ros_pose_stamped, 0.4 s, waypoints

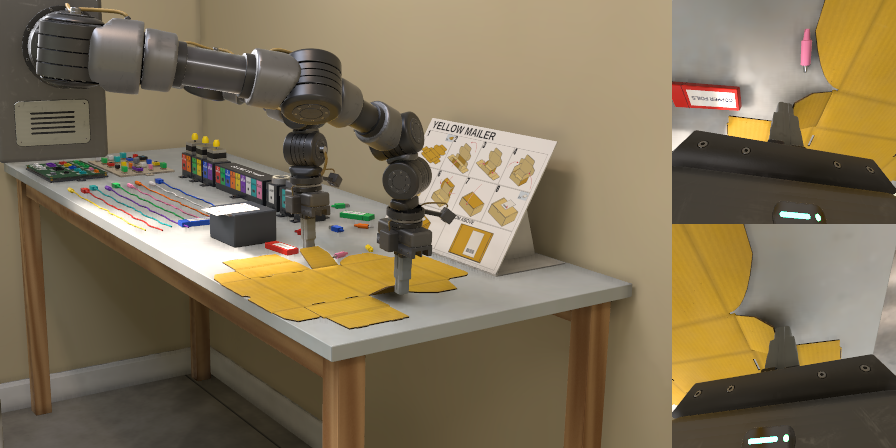R 651 -235 31, 0 5 -100, 16 -99 -5, 0. L 597 103 32, 2 -5 -100, 16 -99 5, 0. Base. Camera -184 -1917 595, 37 90 -23, 92 -38 1
right_pose: {position: {x: 0.6512, y: -0.2353, z: 0.0312}, orientation: {x: -0.996, y: -0.080, z: 0.000, w: 0.027}}
right_gripper: {position: 0.0000}
left_pose: {position: {x: 0.5970, y: 0.1028, z: 0.0320}, orientation: {x: 0.996, y: 0.082, z: 0.006, w: 0.027}}
left_gripper: {position: 0.0000}
base: {forward: 0.0000, left: 0.0000, turn_left: 0.000}

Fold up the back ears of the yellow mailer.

right_pose: {position: {x: 0.6439, y: -0.1903, z: 0.0584}, orientation: {x: -0.993, y: -0.080, z: 0.005, w: 0.082}}
left_pose: {position: {x: 0.6048, y: 0.0569, z: 0.0597}, orientation: {x: 0.993, y: 0.082, z: 0.009, w: 0.080}}
